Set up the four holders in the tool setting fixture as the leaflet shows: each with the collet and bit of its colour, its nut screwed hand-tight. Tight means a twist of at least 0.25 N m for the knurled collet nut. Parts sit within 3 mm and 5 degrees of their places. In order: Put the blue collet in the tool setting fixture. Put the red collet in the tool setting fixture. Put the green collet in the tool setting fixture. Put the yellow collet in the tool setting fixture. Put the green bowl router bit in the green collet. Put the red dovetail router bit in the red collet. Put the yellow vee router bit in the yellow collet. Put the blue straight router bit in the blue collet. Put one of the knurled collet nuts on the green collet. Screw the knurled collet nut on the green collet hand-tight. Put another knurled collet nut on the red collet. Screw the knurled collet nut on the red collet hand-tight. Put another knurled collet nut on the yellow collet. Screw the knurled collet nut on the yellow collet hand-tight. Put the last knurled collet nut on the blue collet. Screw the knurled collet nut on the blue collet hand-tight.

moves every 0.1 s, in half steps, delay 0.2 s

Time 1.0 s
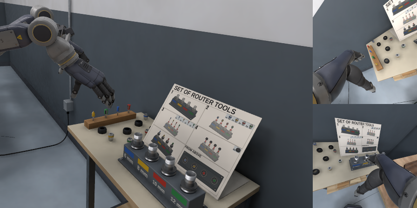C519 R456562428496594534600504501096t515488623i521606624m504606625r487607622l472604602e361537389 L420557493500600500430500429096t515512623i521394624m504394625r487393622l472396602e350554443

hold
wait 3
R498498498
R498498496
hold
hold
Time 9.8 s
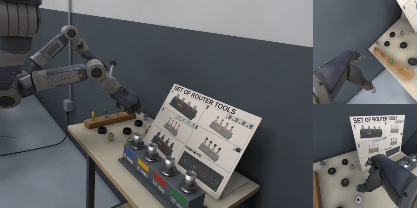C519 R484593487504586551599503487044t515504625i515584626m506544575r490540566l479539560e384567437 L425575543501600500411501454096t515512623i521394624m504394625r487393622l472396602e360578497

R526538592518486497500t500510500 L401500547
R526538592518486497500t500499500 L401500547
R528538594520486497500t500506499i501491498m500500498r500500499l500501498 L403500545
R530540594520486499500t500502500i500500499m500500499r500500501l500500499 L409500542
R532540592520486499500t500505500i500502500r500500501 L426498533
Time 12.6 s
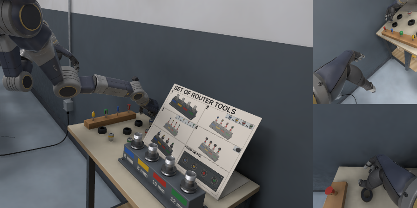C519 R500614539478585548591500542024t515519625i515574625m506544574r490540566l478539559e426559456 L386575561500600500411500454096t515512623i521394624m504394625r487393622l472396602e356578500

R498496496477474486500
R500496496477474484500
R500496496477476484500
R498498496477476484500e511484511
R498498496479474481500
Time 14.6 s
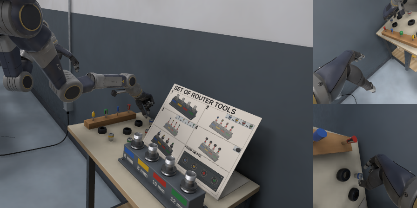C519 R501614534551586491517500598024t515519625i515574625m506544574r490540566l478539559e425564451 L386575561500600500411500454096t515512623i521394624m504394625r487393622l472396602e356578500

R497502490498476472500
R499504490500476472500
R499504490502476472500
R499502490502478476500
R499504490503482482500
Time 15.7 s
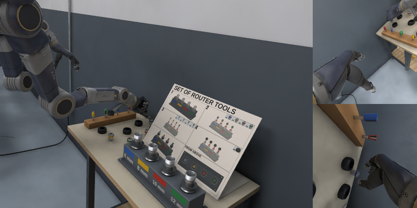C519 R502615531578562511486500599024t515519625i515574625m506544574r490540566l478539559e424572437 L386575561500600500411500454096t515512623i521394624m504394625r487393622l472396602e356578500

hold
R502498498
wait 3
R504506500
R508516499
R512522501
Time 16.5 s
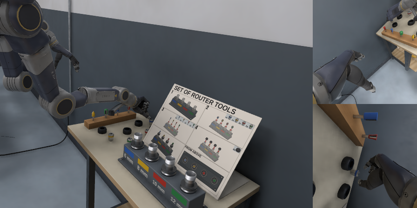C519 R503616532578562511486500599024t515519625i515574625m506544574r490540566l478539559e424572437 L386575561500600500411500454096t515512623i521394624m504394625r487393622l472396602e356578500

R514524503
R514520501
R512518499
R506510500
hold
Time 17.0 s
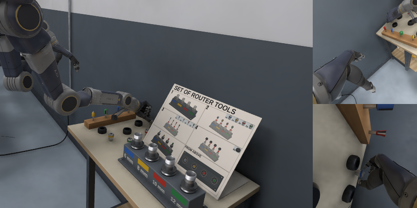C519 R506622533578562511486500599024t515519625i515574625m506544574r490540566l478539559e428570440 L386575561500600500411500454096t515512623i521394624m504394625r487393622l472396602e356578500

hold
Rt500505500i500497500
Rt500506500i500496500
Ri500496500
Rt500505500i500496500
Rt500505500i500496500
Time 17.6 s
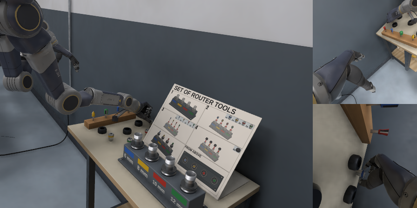C519 R507622533578562511486500599018t515524625i515571625m506544574r490540566l478539559e428569440 L386575561500600500411500454096t515512623i521394624m504394625r487393622l472396602e356578500

Rt500505500i500496500
Rt500505500i500496500
Rt500505500i500496500
Rt500502499i500498499
Rt500507498i501493498m500500498r500500498l501501499
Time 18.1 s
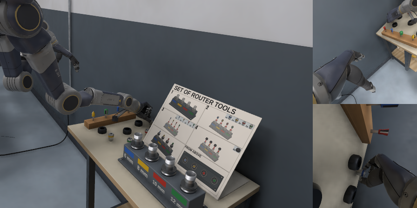C519 R507622533578562511486500599010t515530625i515566626m506544574r490540566l478539559e428570440 L386575561500600500411500454096t515512623i521394624m504394625r487393622l472396602e356578500

Rt501512496i502488497m500500497r500500497l501500497
Rt501514495i502487496m500500497r500500497l501500497
Rt501514496i502487496m500500497r500500497l501500497
Ri501486496m500500497r500500497
Rm500500497r500500497l500500498
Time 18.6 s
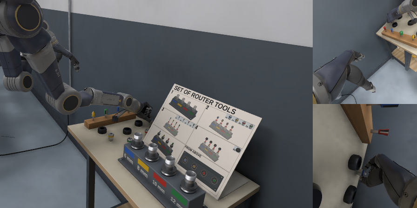C519 R507622533578562511486500599008t516532624i516565625m507544571r490540563l479539556e428570440 L386575561500600500411500454096t515512623i521394624m504394625r487393622l472396602e356578500

Rm500500497r500500497l500500498
hold
R498494496m500500497r500501497l500501498
R497480492
R495462482m500500497
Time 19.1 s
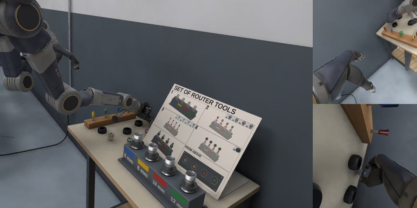C519 R507622533578562511486500599008t516532624i515565625m507544567r490540559l479539553e428570440 L386575561500600500411500454096t515512623i521394624m504394625r487393622l472396602e356578500

R485450455500504498500m500501498r500501499l500501499e469522460
R475448430500506498500e456530441
R472448412500506500500e457530429
R472450406500506500500t500513496m500500499r500501499l500501499
R473454402500506500500
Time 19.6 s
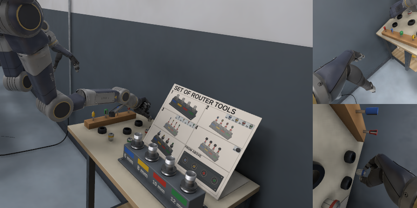C519 R503611521578561509488500599008t516532624i515565625m507545563r490541557l478541551e420576427 L386575561500600500411500454096t515512623i521394624m504394625r487393622l472396602e356578500

R475458401500506500500
R479460399500506500500r499501499
R483460397500506500500
R489462395500506500500
R491466394498506500500
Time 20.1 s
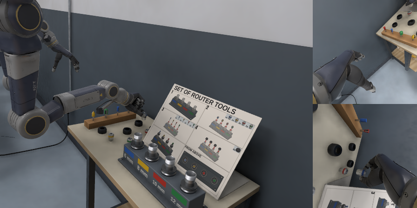C519 R496599495579562506493499600008t515532624i515565625m507545562r490542556l478542551e410579405 L386575561500600500411500454096t515512623i521394624m504394625r487393622l472396602e356578500

R495468394498506500500
R499468394500506500500
R501474392500508500500
R501480394
R500488408500506500500
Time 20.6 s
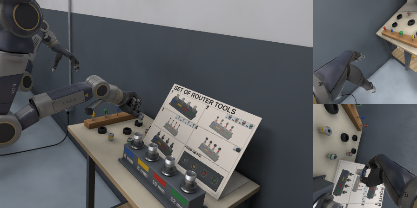C519 R494590466579561502498500600008t515532624i515565625m507545562r490543556l478542550e399576390 L386575561500600500411500454096t515512623i521394624m504394625r487393622l472396602e356578500

R501496426500506500500
R500510448
R500518468500504500500
R501514484
R500504494
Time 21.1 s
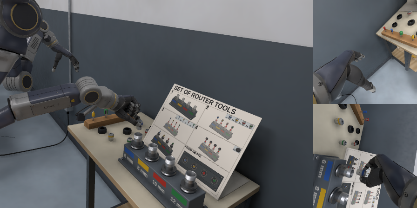C519 R494589446579562499502500600008t515532624i515565625m507545562r490543556l478542550e391572381 L386575561500600500411500454096t515512623i521394624m504394625r487393622l472396602e356578500

R498500498
hold
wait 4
R498500500
hold
hold
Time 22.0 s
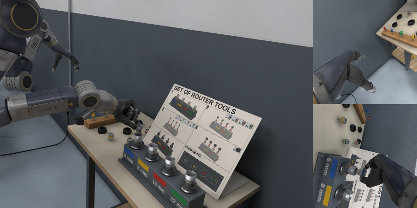C519 R494591445579562498503500600008t515532624i515565625m507545562r490543556l478542550e391572381 L386575561500600500411500454096t515512623i521394624m504394625r487393622l472396602e356578500

hold
R498512496
R498524496
R498526496
R498520498
R498512498
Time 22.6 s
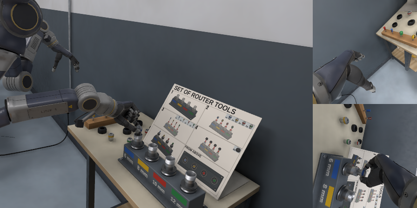C519 R494594444579562498503500600008t515532624i515565625m507545562r490543556l478542550e390571380 L386575561500600500411500454096t515512623i521394624m504394625r487393622l472396602e356578500

hold
hold
hold
Rt500506498i501493498
Rt501500500i500499500
Rt500499500i500502500
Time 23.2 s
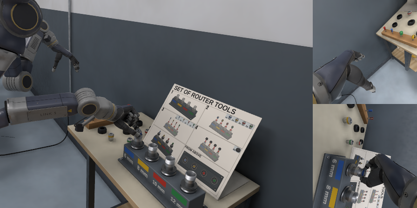C519 R494597444579562498503500600008t515532624i515565625m507545562r490543556l478542550e390571379 L386575561500600500411500454096t515512623i521394624m504394625r487393622l472396602e356578500

Rt500498500i500503500
Rt500497500i500503500
Rt500491500i500507500m500499503r500499502l500499501
Rt501491500m500499507r500498506l501498505
Ri500503500m500498507r500499504l500499504
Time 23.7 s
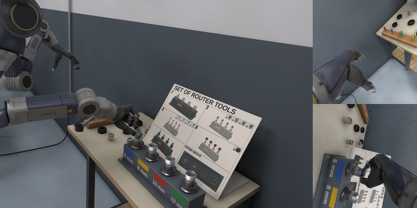C519 R494597444579562498503500600014t514528624i515569625m507545562r490543556l478542551e390571379 L386575561500600500411500454096t515512623i521394624m504394625r487393622l472396602e356578500

Rt500498500m499500506r500500503l501498504
Rm499500505r500499505l501499504
Rr500499505l501499504
hold
R498490502m500501501r500500502
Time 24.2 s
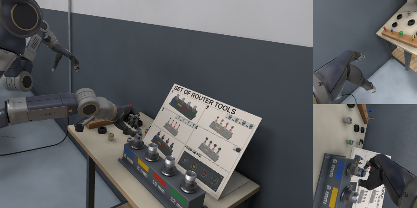C519 R494597444579562498503500600023t515520624i515574625m506543572r490540563l479539557e390571379 L386575561500600500411500454096t515512623i521394624m504394625r487393622l472396602e356578500

R498472504l500500501
R494462524500502500500t500499500
R488462553498506500500m500500501
R487476577500508500500
R492500589500508500500 L498500500
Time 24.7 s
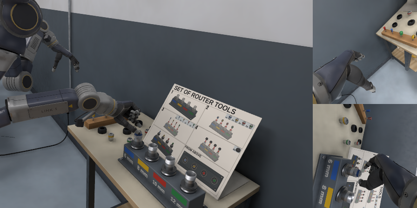C519 R493591448579562497504500600024t515520624i515574625m506544574r490540566l478539560e392573384 L386575561500600500411500454096t515512623i521394624m504394625r487393622l472396602e356578500

R496522594500508500500
R500536592500508498500
R502546588500508498500
R504550586502506500500
R506552584502506500500
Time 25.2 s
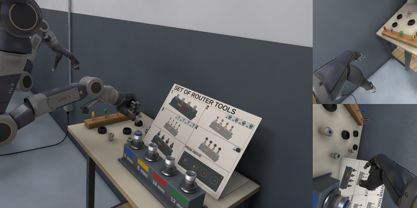C519 R492595473578561490512501599024t515520624i515574625m506543574r490540566l478539560e403578396 L386575561500600500411500454096t515512623i521394624m504394625r487393622l472396602e356578500

R510554582500508500500
R511550575500506500500
R514544561502504500500
R515538545502504500500
R512530531
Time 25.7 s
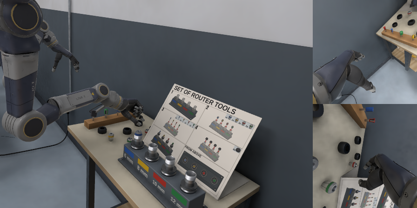C519 R495609496578561485519501598024t515520624i515574625m506543574r490540566l478539560e415579411 L386575561500600500411500454096t515512623i521394624m504394625r487393622l472396602e356578500

R509518519
hold
hold
hold
hold
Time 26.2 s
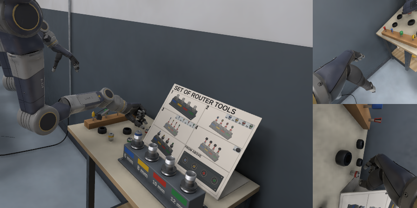C519 R498615502577561484520500598024t515520624i515574625m506543574r490540566l478539560e418579416 L386575561500600500411500454096t515512623i521394624m504394625r487393622l472396602e356578500

hold
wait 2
R506508496
R510516495
R514522495
R516524493
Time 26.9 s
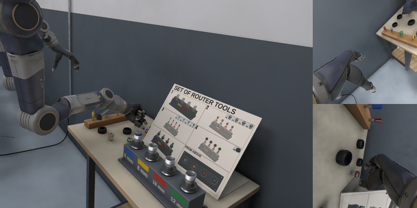C519 R499616502577561484520500598024t515520624i515574625m506543574r490540566l478539560e418579416 L386575561500600500411500454096t515512623i521394624m504394625r487393622l472396602e356578500

R516522495
R512518495
R506510498
hold
hold
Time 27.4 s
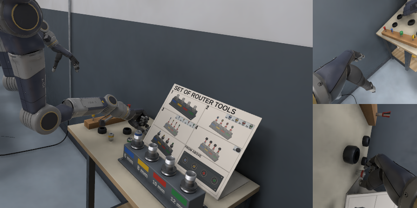C519 R503622501577561484520500598024t515520624i515574625m506543574r490540566l478539560e419578417 L386575561500600500411500454096t515512623i521394624m504394625r487393622l472396602e356578500

Rt500504500i500496500
Rt500505500i500495500
Ri500495500
Rt500504500i500495500
Rt500504500i500495500
Ri500494500
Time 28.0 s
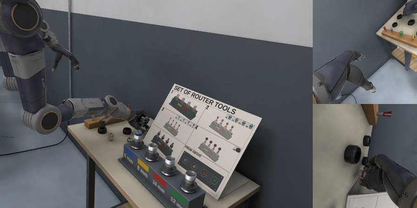C519 R503622501577561484520500598017t515524624i515569625m506543574r490540566l478539560e419578417 L386575561500600500411500454096t515512623i521394624m504394625r487393622l472396602e356578500

Rt500504500i500494500
Rt500504500i500494500
Rt500502500i500496499
Rt501507498i501492497m500500498r500500498l501500499
Rt501513496i502487495m500500497r500500497l501500497
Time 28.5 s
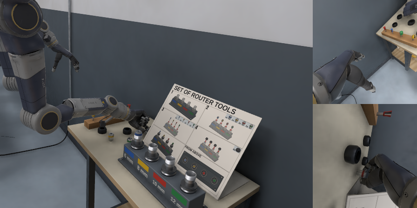C519 R503622501577561484520500598011t515527625i515563626m506543574r490540566l478539560e419578417 L386575561500600500411500454096t515512623i521394624m504394625r487393622l472396602e356578500

Rt501515496i502487496m500500497
Rt502516496i502487496m500500497r500500497l501500497
Rm500500497r500500497
Rm500500497l501501498
Rm500500497r500500497l500500498
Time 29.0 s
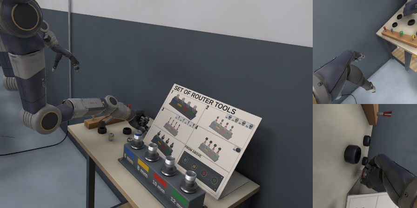C519 R503622501577561484520500598009t515528624i515562625m506544571r490540562l479539556e419578417 L386575561500600500411500454096t515512623i521394624m504394625r487393622l472396602e356578500

hold
R498496498m500500497r500501497l500500498
R496480496
R492462495m500500497r500501498l500501498
R477442488500502500500
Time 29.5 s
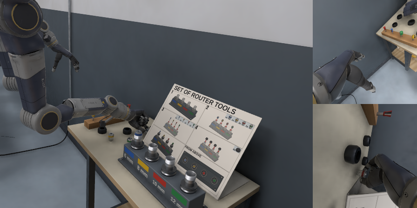C519 R502622501577561484520500598009t515528624i515562625m506544566r490540558l479539553e419578417 L386575561500600500411500454096t515512623i521394624m504394625r487393622l472396602e356578500

R462430477500504500500
R463430456500506500500m500501498r500501499l500501499
R476434436500506500500
R501444420500506500500
R522454412500506500500r499502499l500501500
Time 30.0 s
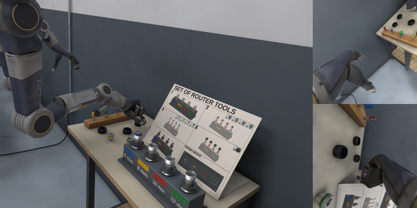C519 R495605494577561482523500597010t515528624i515562625m506545563r490541557l478541551e413579408 L386575561500600500411500454096t515512623i521394624m504394625r487393622l472396602e356578500

R536464407498506500500
R540468409498504500500
R540472409500504500500
R540474409500506500500
R538476407500506500500
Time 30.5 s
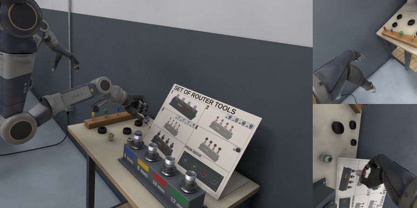C519 R503594470576562479527500596010t515528624i515562625m506545562r490543556l478542551e406579401 L386575561500600500411500454096t515512623i521394624m504394625r487393622l472396602e356578500

R538478405
R536484403500504498500
R534486403500506498500
R530490404500506500500
R528492404
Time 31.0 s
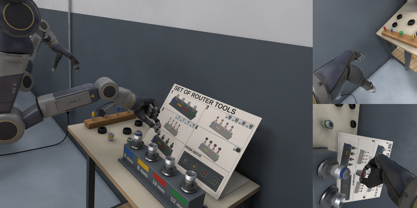C519 R513589444575561476531500595010t515528624i515562625m506545562r490543556l478542551e402579401 L386575561500600500411500454096t515512623i521394624m504394625r487393622l472396602e356578500

R526494404498504500500
R524496408498506500500
R519500421
R514504435500504500500
R507512455
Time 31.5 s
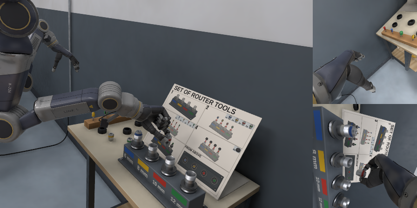C519 R520588418574562472535500594010t515528624i515562625m506545562r490543556l478542551e404579405 L386575561500600500411500454096t515512623i521394624m504394625r487393622l472396602e356578500

R502520474500502500500
R501514488
hold
hold
hold
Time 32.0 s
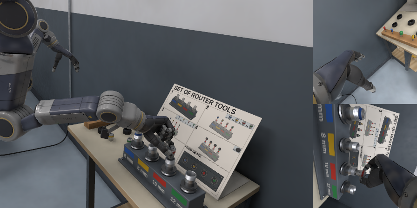C519 R522591410573562471537500593010t515528624i515562625m506545562r490543556l478542551e405579406 L386575561500600500411500454096t515512623i521394624m504394625r487393622l472396602e356578500

hold
hold
hold
R496498500
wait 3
R498512500
R498526500
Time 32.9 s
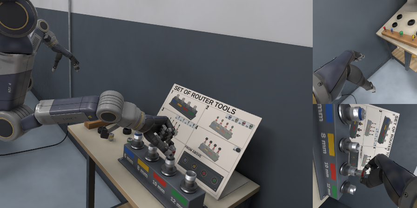C519 R522591410573562471537500593010t515528624i515562625m506545562r490543556l478542551e405579406 L386575561500600500411500454096t515512623i521394624m504394625r487393622l472396602e356578500

R498526500
R498520500
R498512500
hold
hold
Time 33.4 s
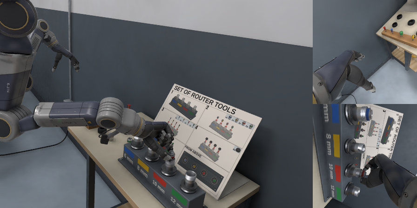C519 R522596410573561471537500593010t515528624i515562625m506545562r490543556l478542551e403579405 L386575561500600500411500454096t515512623i521394624m504394625r487393622l472396602e356578500

hold
Rt501511497i502490497
Rt500504499i500497499
Rt500499500i500501500
Rt501498500i500502500
Rt501497500i500503500
